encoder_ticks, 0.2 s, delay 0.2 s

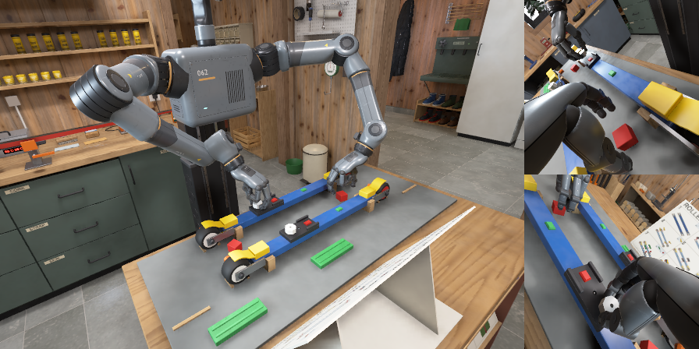R joints 82 55 -131 137 -3 -58 116, 356 -47 90, -1 1 -100, 90 43 -1, 21, tips 17 27 123, 25 64 124, 6 65 124, -13 42 57. L joints 77 74 -125 89 -21 48 52, 441 266 65, 0 0 -100, 28 96 0, 73, tips 17 -2 124, 28 -91 125, 6 -92 125, -13 -40 66. Torso joints 789. Base. Camera 1001 -462 576, -74 50 -45, 59 81 -6
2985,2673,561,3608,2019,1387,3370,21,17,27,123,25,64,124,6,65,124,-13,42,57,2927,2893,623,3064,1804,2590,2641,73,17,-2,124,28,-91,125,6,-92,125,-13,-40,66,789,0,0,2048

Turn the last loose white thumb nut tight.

2832,2507,775,3586,2336,913,3716,7,22,62,108,23,46,117,6,48,116,-13,42,57,2929,2894,622,3066,1803,2589,2643,73,17,-2,124,27,-92,124,6,-92,124,-13,-40,67,788,0,0,2048
